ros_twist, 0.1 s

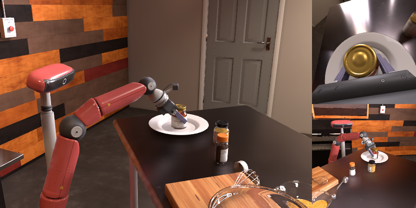R 406 485 940, 52 48 -71, 68 -74 0, 69. Camera 849 -746 1422, -40 87 -31, 91 42 0

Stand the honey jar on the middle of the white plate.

twist: {linear: {x: 0.000, y: 0.000, z: 0.000}, angular: {x: 0.00, y: 0.00, z: 0.00}}
gripper: {position: 0.108}
